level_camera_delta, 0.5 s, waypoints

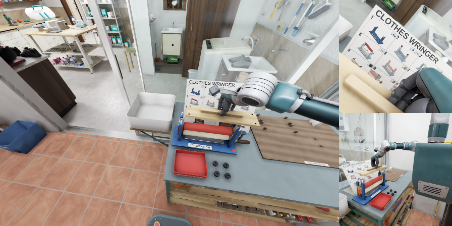R 233 378 373, 0 100 2, 16 -2 99, 13, tips 16 33 124, 21 61 125, 4 60 125, -12 59 122, -28 58 109. Base. Camera 634, 0 72 69, 100 0 0

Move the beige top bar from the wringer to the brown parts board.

R630500470501501500488t501516495i499492497m500496499r500498499l500500500 B500500500
